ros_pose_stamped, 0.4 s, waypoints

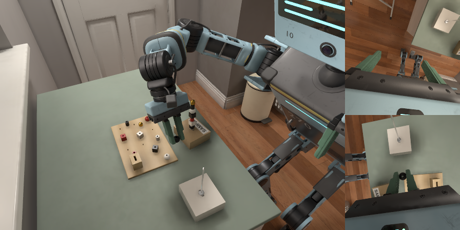R 571 -136 133, -2 42 -91, 100 3 -1, 19. L 420 206 278, 0 0 -100, 0 -100 0, 110. Base. Camera 778 251 617, -34 -66 -67, -88 48 -3
right_pose: {position: {x: 0.5711, y: -0.1360, z: 0.1325}, orientation: {x: -0.682, y: -0.699, z: -0.147, w: 0.157}}
right_gripper: {position: 0.0194}
left_pose: {position: {x: 0.4203, y: 0.2064, z: 0.2777}, orientation: {x: 1.000, y: 0.001, z: -0.001, w: 0.001}}
left_gripper: {position: 0.1100}
base: {forward: 0.0000, left: 0.0000, turn_left: 0.000}

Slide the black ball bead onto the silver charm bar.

right_pose: {position: {x: 0.5724, y: 0.0010, z: 0.1799}, orientation: {x: -0.707, y: -0.673, z: -0.154, w: 0.151}}
right_gripper: {position: 0.0000}
left_pose: {position: {x: 0.4202, y: 0.2064, z: 0.2778}, orientation: {x: 1.000, y: 0.000, z: -0.001, w: 0.001}}
base: {forward: -0.0001, left: -0.0001, turn_left: 0.000}
